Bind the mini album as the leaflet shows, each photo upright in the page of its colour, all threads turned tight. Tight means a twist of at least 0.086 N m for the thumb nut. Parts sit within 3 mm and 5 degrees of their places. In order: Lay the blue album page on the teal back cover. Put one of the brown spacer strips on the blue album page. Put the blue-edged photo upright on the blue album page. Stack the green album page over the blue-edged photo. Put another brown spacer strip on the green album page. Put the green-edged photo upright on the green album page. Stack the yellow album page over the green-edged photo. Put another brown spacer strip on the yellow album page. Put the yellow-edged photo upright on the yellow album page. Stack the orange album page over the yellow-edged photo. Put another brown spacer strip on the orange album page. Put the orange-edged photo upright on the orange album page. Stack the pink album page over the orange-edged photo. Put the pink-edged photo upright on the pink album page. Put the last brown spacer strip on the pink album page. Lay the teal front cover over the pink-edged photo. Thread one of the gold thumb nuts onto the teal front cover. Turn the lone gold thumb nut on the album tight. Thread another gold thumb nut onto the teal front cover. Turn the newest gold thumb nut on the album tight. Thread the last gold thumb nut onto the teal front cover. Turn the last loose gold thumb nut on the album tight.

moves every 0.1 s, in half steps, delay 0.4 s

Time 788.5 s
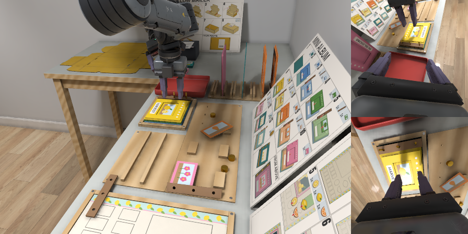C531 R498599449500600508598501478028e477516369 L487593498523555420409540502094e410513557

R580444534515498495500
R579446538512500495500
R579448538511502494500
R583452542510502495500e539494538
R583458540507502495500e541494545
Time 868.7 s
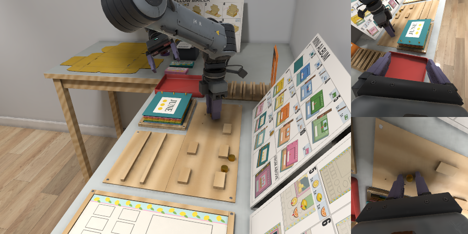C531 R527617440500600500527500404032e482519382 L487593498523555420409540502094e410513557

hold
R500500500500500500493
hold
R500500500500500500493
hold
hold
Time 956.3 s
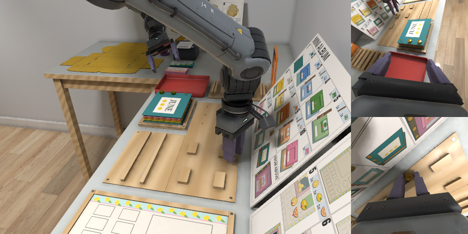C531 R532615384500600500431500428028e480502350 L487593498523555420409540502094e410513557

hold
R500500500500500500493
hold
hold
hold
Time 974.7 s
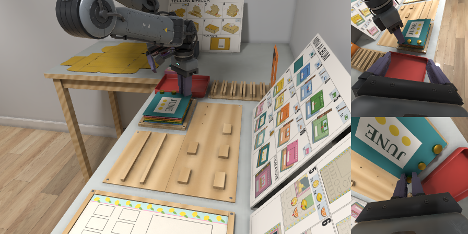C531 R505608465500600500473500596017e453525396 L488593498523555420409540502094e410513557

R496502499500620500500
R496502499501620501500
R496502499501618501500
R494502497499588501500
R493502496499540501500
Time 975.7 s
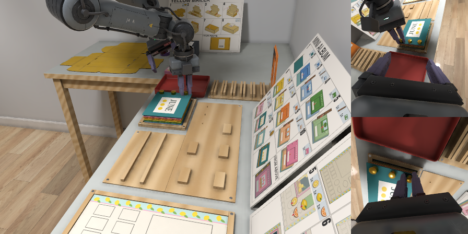C531 R505608466501600500598499521017e441523415 L488593498523555420409540502094e410513557

hold
hold
hold
hold
R500500500
hold
R500500500500500500511
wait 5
R499500499499486501500
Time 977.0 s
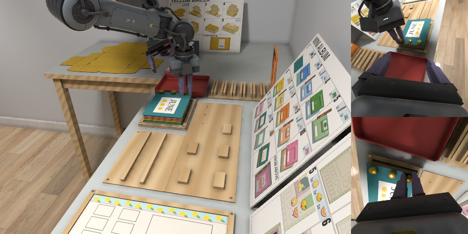C531 R505608466501600500598499521017e441523416 L488593498523555420409540502094e410513557

R496500496499442501500
R496502496500400500500
R497502495500384500500
R497500497500384500500
R500498500500384500500
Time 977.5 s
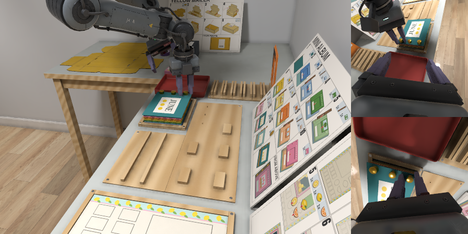C531 R505608466500600500595500531028e442524412 L487593498523555420409540502094e410513557

R499500499499382501500
R501500499501382501500
R500500497501384501500
R499500499499384501500
R500500500499384501500
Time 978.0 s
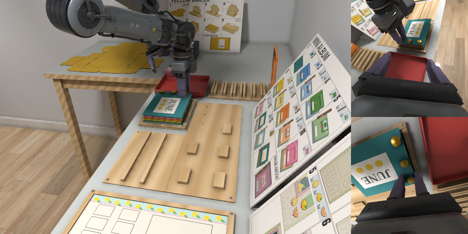C531 R504609465501600499504501600028e449525400 L487593498523555420409540502094e410513557

R501498501501384501500
R500500500501384501500
R500500500499384501500e553494489
R499500501499384501500
R500500503501384501500
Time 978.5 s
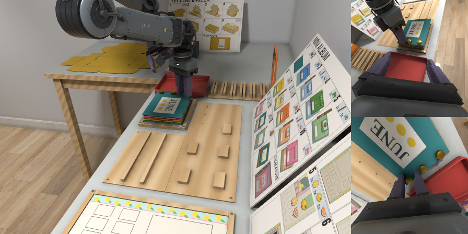C531 R504608465501600499418501557028e458525393 L488593498523555420409540502094e410513557

R500500500500382503500
R500500500499384501500
R499500501500384500500
R500500500500384500500
R501500499499384501500
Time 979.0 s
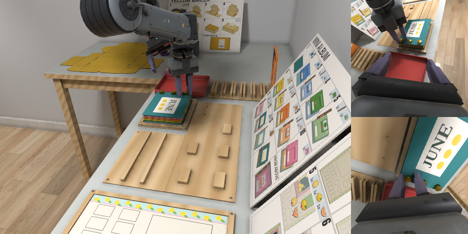C531 R504608465501600500413501450028e474522391 L487593498523555420409540502094e410513557

R500500500500384503500
R500500500500384503500
R500500500500384500500e552474511
R499500501500382500500
R499498501499382501500
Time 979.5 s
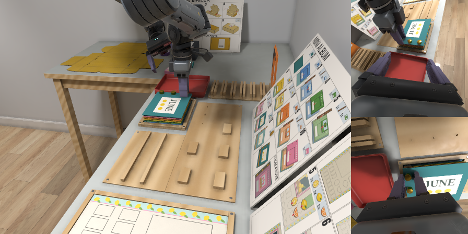C531 R504608465500600500518500402028e494515392 L488593498523555420409540502094e410513557

R501498501499384501500
R501500501501384501500
R500500500501382501500
R500500500500382500500e532472521
R499500501500384500500
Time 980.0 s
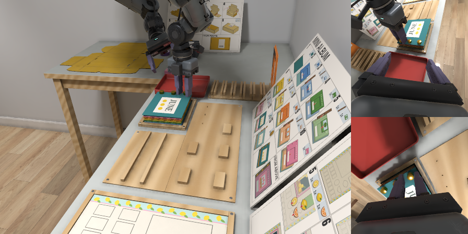C531 R504608465501600499593499462028e507507396 L487593498523555420409540502094e410513557

R497500500499384501500
R500498500499396501500
R500500500500442500500
R500500500500482500500
hold
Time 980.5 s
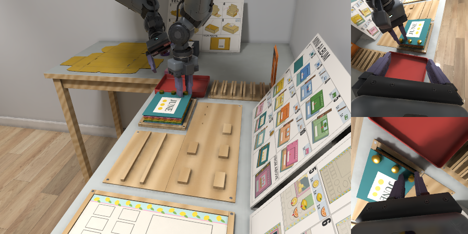C531 R504609465500600500575500567028e517498403 L487593498523555420409540502094e410513557

hold
R500500500500502500472
hold
hold
hold
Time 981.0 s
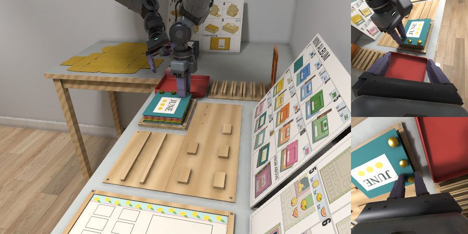C531 R504608465500600500545500589028e519496405 L488593498523555420409540502094e410513557

hold
hold
R496502496499514501500
R496502496500558500500
R494500497500600500500
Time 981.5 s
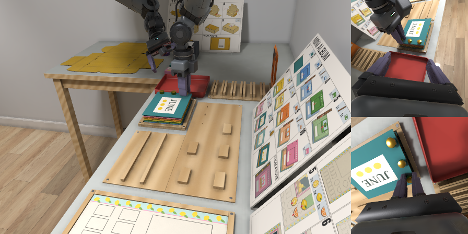C531 R504608466500600500545500589017e519496405 L488593498523555420409540502094e410513557

R493500499500616500500
R494502497499618501500e459538474
R494504500500620503500
R494504500501620501500
R494502500500618500500
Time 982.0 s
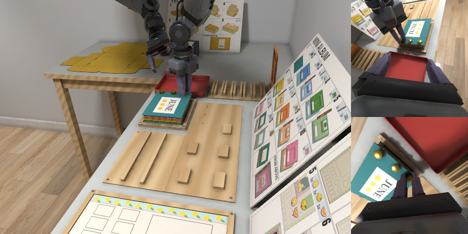C531 R505608466501600500589499546017e515501401 L488593498523555420409540502094e410513557

R493502502499620501500
R493502502501618501500
R495502503501618501500e444534485
R495502503501618501500
R495502503501620501500
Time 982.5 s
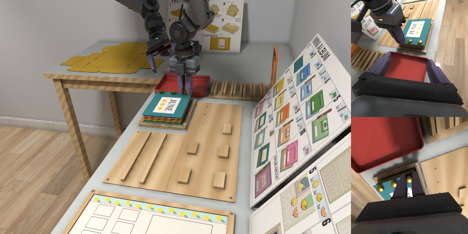C531 R505608466501600499580499440017e504510396 L488593498523555420409540502094e410513557

R495502503501620501500
R495502503501620501500
R496500504503620500500e425526497
R497502503503618500500
R497502503503620500500
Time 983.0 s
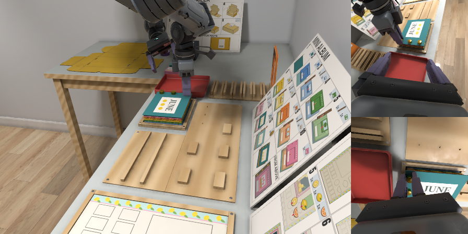C531 R506608465500600499470499405017e489518393 L488593498523555420409540502094e410513557

R499502501503620500500
R499502501501620499500
R500502500500618500500
R500502500501620501500
R499502499501620499500
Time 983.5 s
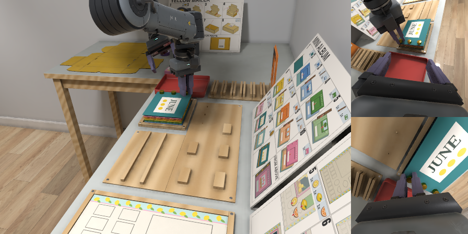C531 R505609465500600500401500485017e469523392 L487593498523555420409540502094e411513557

R499502499500620500500
R497502497500620500500
R494502497500618500500
R494502497500618500500
R496502499500618500500
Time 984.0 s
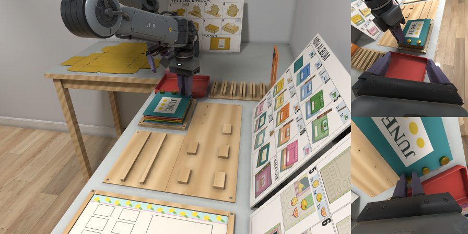C531 R505609465500600500443500582017e455525395 L487593498523555420409540502094e411513557

R496502499500620500500
R496502499500620500500
R494502497500618500500
R493502499500618500500
R493502499499604501500e483492546
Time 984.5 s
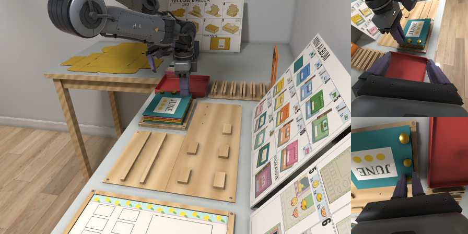C531 R504609465500600500539500592017e447525403 L488593498523555420409540502094e411513557

R491502498499560501500
hold
hold
R499500499500500500500
hold
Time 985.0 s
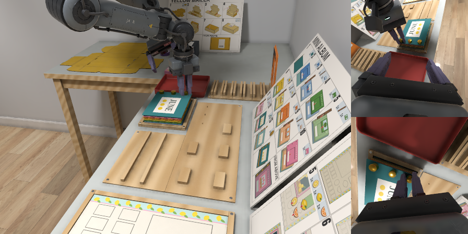C531 R505608466501600500597499524017e441523415 L488593498523555420409540502094e411513557

hold
hold
hold
R500500500
hold
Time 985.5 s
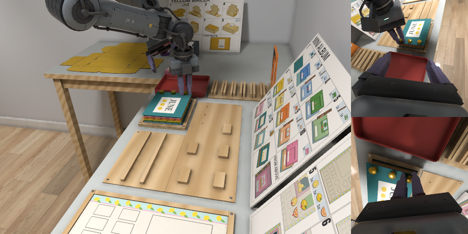C531 R505608466501600500597498523017e441523415 L488593498523555420409540502094e411513557

hold
hold
R499500499500500500511
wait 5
R500500500499482501500
R496502496499436501500
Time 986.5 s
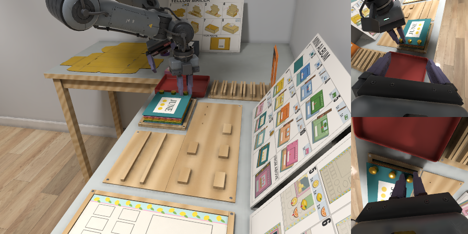C531 R505609466501600500597499523028e441523415 L487593498523555420409540502094e411513557

R494502495499396501500
R494502495499384501500
R499500499501382501500
R501500499501382501500
R500500497500384500500
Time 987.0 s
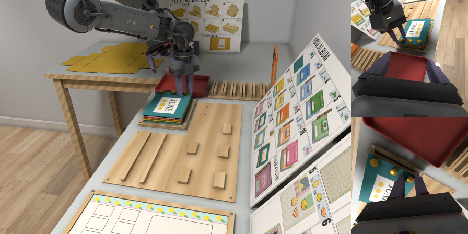C531 R504609465500600499578500562028e444524408 L487593498523555420409540502094e411513557

R501500499500384500500
R499500499500384503500
R497500500500384503500
R500500500501384501500
R500500500501384501500
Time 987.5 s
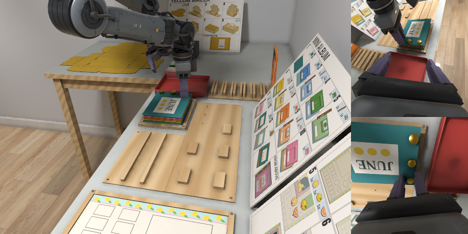C531 R504609465501600499478501598028e451525397 L487593498523555420409540502094e411513557

R500500500500382500500e552496485
R501500501500384500500
R500500503499384501500
R499500501500384503500
R497500500500384503500
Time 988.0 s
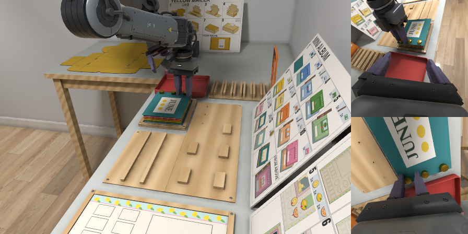C531 R504609465501600500401501511028e461524392 L488593498523555420409540502094e410513557

R499500499500382500500
R499500501500382500500
R500500500499384501500
R500500500499386501500
R500500500500384503500
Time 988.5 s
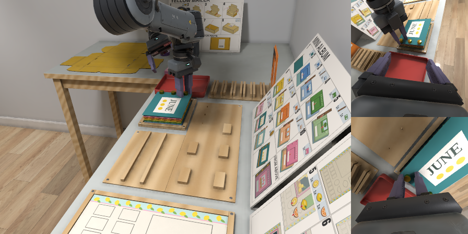C531 R504609465501600500438500422028e479521390 L488593498523555420409540502094e410513557

R500500500499384501500
R501500501500384500500
R500500500501382501500e546472512
R500498500501384501500
R499498501500384500500
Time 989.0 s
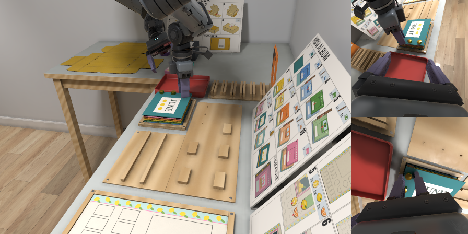C531 R503609465500600499543499410028e498513393 L488593498523555420409540502094e410513557

R501500501500382500500
R499500501499382501500
R499500501499384501500
R497500503499382501500
R496500502501382501500e528470525
